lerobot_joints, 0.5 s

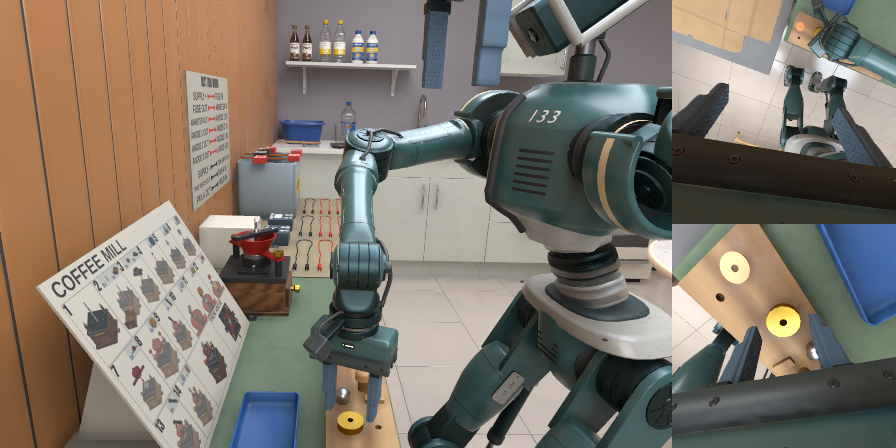R joints 85 -16 -113 63 -85 69 20, 411 147 809, 0 -1 -100, 86 -51 1, 51. L joints 146 52 -105 100 -51 113 -129, 350 261 1249, 0 0 -100, 0 -100 0, 110. Torso joints 384. Base. Camera 533 688 1224, -16 -95 -26, -99 16 3
{"right_j1.pos": 84.6, "right_j2.pos": -16.3, "right_j3.pos": -112.7, "right_j4.pos": 63.2, "right_j5.pos": -85.3, "right_j6.pos": 69.1, "right_j7.pos": 20.2, "right_grip.pos": 46, "left_j1.pos": 146.0, "left_j2.pos": 52.3, "left_j3.pos": -104.8, "left_j4.pos": 99.7, "left_j5.pos": -50.6, "left_j6.pos": 113.5, "left_j7.pos": -128.6, "left_grip.pos": 100, "t1.pos": 383.6, "forward.pos": 0.0, "left.pos": 0.0, "turn_left.pos": 0.0}

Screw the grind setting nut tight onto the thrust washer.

{"right_j1.pos": 82.8, "right_j2.pos": -16.7, "right_j3.pos": -113.3, "right_j4.pos": 61.5, "right_j5.pos": -85.8, "right_j6.pos": 68.0, "right_j7.pos": 18.8, "right_grip.pos": 46, "left_j1.pos": 146.0, "left_j2.pos": 52.3, "left_j3.pos": -104.8, "left_j4.pos": 99.7, "left_j5.pos": -50.6, "left_j6.pos": 113.4, "left_j7.pos": -128.6, "left_grip.pos": 100, "t1.pos": 383.6, "forward.pos": 0.0, "left.pos": 0.0, "turn_left.pos": 0.0}
